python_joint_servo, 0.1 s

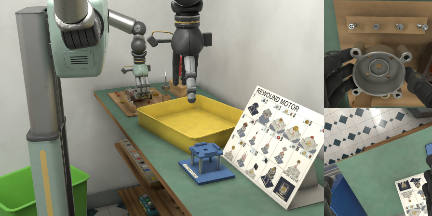R joints 7 133 -14 105 -73 40 13, 361 -558 1228, 0 0 -100, 0 100 0, 126, tips 0 -75 145, 23 74 147, 0 74 147, -23 74 147. L joints 88 107 -113 120 -67 -12 23, 249 526 898, 0 0 -100, -23 97 0, 66, tips 0 44 145, 23 -40 147, 0 -40 146, -23 -37 147. Torso joints 815. Base. Camera 244 -1580 1528, 5 94 -32, 100 -6 -3
right.servo_j([0.129, 2.321, -0.243, 1.831, -1.278, 0.697, 0.222])
right.gripper.move(0.126)
right.move_thumb(0.000, -0.075, 0.145)
right.move_index(0.023, 0.074, 0.147)
right.move_middle(0.000, 0.074, 0.147)
right.move_ring(-0.023, 0.074, 0.147)
left.servo_j([1.534, 1.874, -1.976, 2.090, -1.174, -0.209, 0.400])
left.gripper.move(0.066)
left.move_thumb(0.000, 0.044, 0.145)
left.move_index(0.023, -0.040, 0.147)
left.move_middle(0.000, -0.040, 0.146)
left.move_ring(-0.023, -0.037, 0.147)
torso.move(0.815)
base.move(0.000, 0.000, 0.000)

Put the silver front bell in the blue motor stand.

right.servo_j([0.127, 2.321, -0.242, 1.831, -1.278, 0.697, 0.222])
left.servo_j([1.538, 1.891, -1.928, 2.112, -1.227, -0.193, 0.415])
left.gripper.move(0.051)
left.move_thumb(0.000, 0.021, 0.141)
left.move_index(0.023, -0.026, 0.145)
left.move_middle(0.000, -0.026, 0.145)
left.move_ring(-0.023, -0.026, 0.145)
